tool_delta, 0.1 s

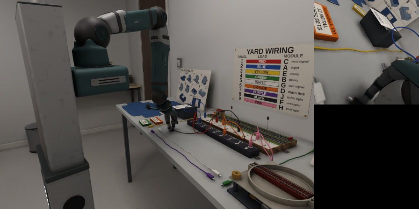R 65 402 1037, 4 100 -2, 60 -1 80, 2, tips 15 35 125, 16 59 126, 7 44 74. Base. Camera 417, -1 24 97, 100 4 0

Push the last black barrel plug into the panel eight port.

R500499502500507510498t500501499i500498500m500500499 B500500500
